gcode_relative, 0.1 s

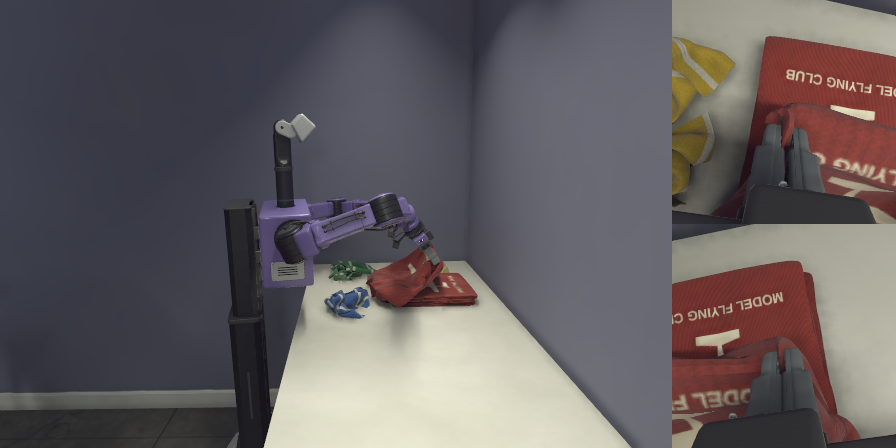R 592 -18 967, 56 -7 -83, -13 -99 0, 4. L 618 179 965, 55 -8 -83, -14 -99 0, 7. Base. Camera 57 -1548 1456, 11 97 -21, 99 -12 -3

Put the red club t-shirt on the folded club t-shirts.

T1 G91 G1 X10.4 Y-1.5 Z-9.0 A0.1 B1.0 C0.0 S2.1
T2 G91 G1 X10.0 Y-1.3 Z-9.4 A0.2 B1.0 C0.0 S7.7
